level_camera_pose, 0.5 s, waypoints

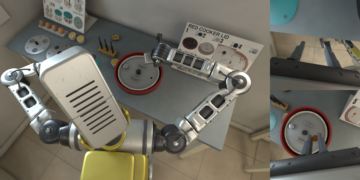R 74 702 538, -9 87 49, 98 0 17, 16. L -277 849 501, 0 100 0, 83 0 -56, 58. Base. Camera 957, -2 89 46, 100 3 0
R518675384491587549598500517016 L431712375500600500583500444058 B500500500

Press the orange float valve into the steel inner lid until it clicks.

R516696376516587546594500467000 L441713373538591519591467474066
